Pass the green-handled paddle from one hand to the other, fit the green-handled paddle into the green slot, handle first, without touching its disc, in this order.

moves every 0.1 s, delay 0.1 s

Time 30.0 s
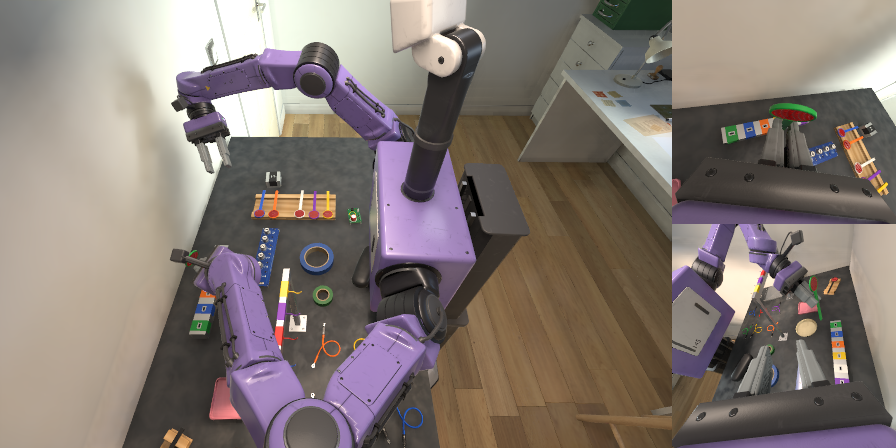C551 R429634405532554422405521476036e492584431 L420668351437566541538480591009e492604260

L482539479488482494500
L484538480488482494500
L484541480488482495500
L484545479489483496500
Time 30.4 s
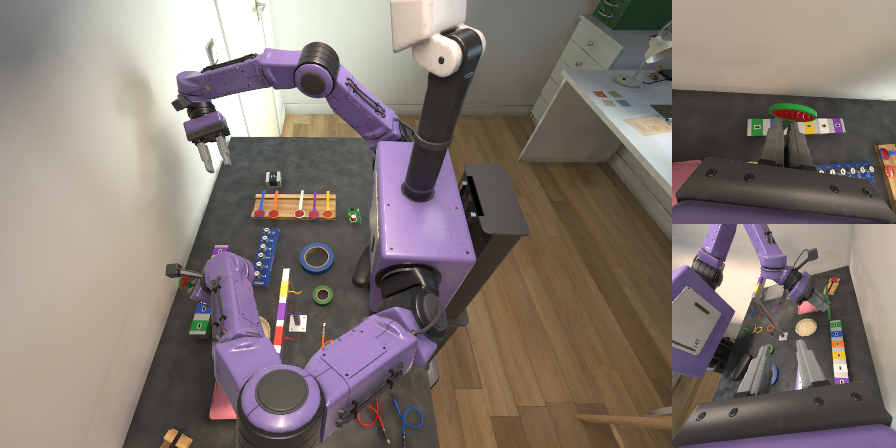C551 R429634405532554422405521475036e492584431 L413682343436575516515492599009e484603270

L486544482492488497500
L490537487495493498500
L495525493
L498515497
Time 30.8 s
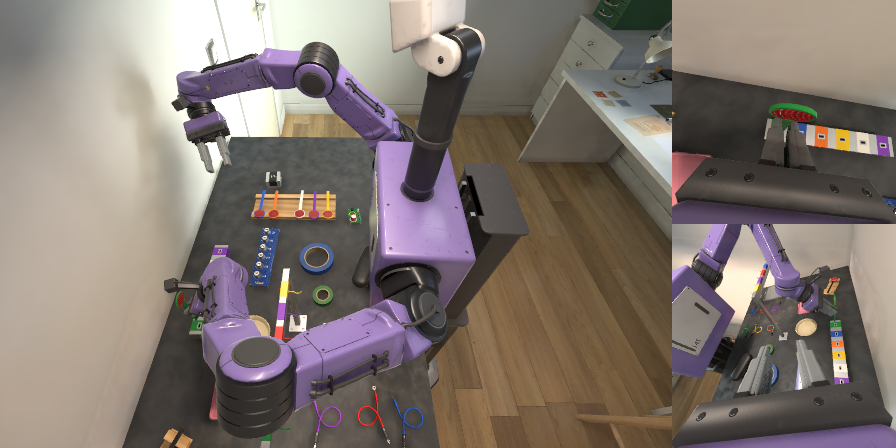C551 R429634405532554422405521475036e492584431 L408697337438578500500501600009e477608277

L500507500
hold
L501501500
hold
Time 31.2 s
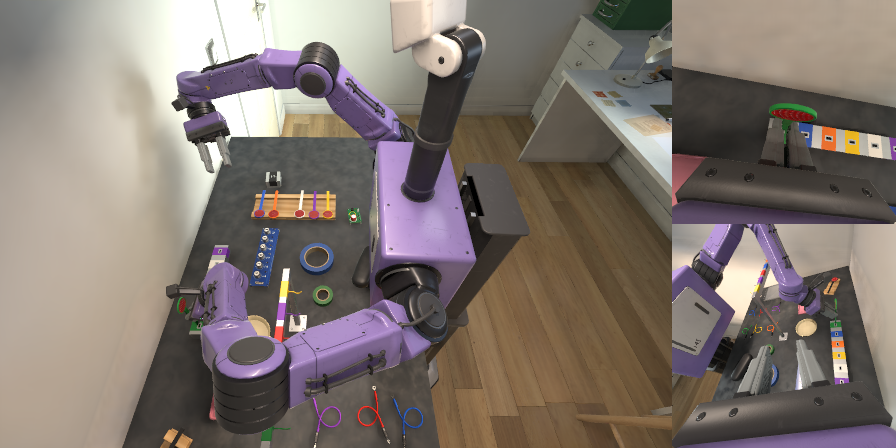C551 R429634405532554422405521475036e492584431 L408700337438578499500501600009e477609277

hold
L500500500
hold
R500500500
L500501500
L500504500501500500500
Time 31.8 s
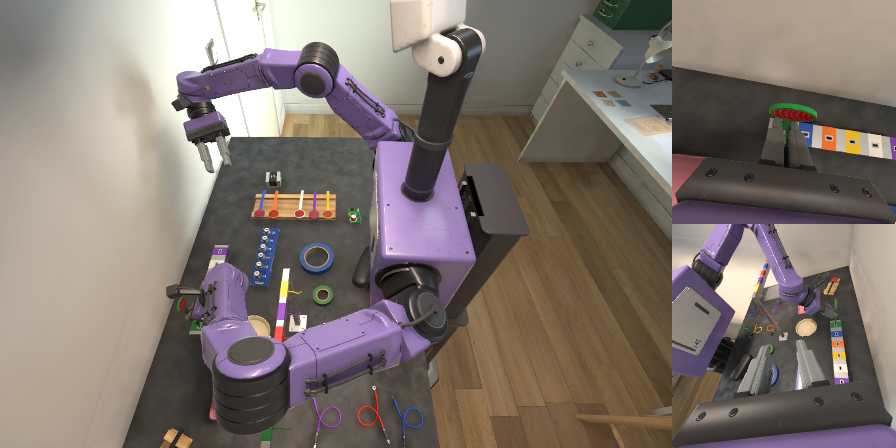C551 R429634405532554422405521475036e492584431 L408700337438578499500501600009e477609277

L500506500
L500506500
L500506500
L500506500
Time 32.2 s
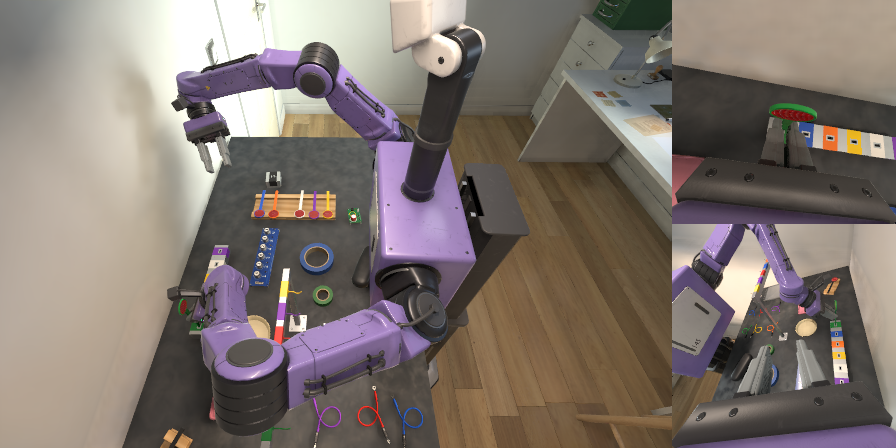C551 R429634405532554422405521475036e492584431 L408702337438578500500500600009e476610277

L500506500
L500506500
L500507500
L500507500
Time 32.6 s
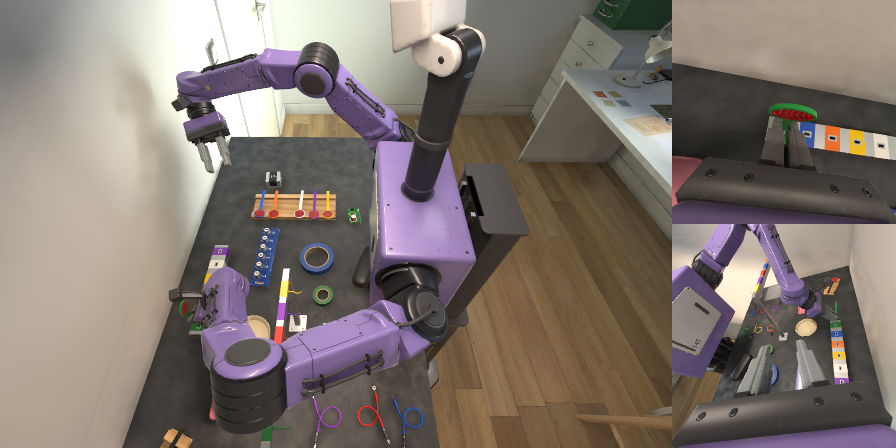C551 R429634405532554422405521475036e492584431 L408705337438578500500500600009e475612278

L500506500
L501506500
L501506499
L500507499
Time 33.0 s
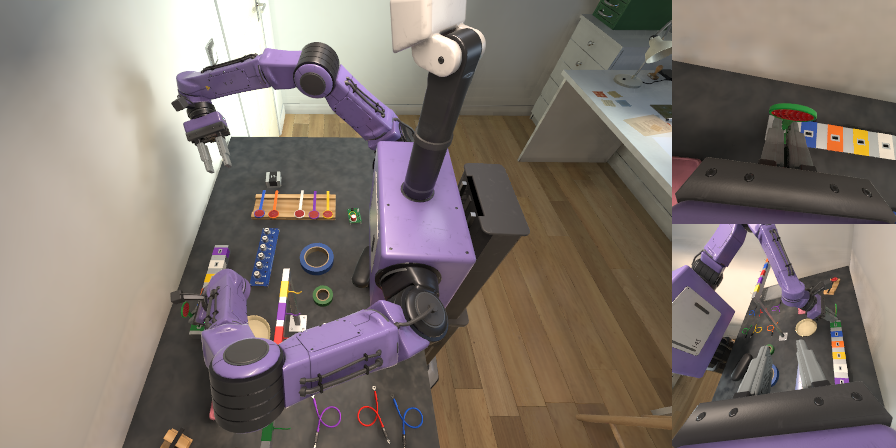C551 R429634405532554422405521475036e492584431 L408707337438578500500500600009e474613278

L500506500
L500506500
L500506500
L500506500
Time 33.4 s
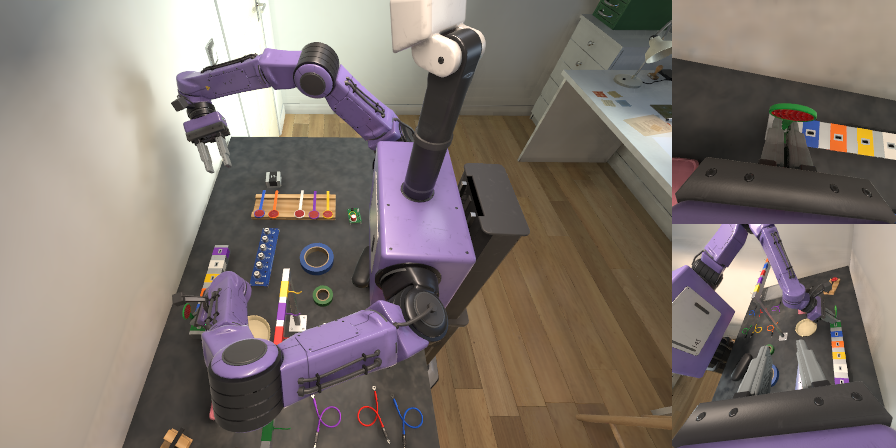C551 R429634405532554422405521475036e492584431 L408709336438578500500500600009e474615278

L500505500
hold
hold
L500500500500500500527
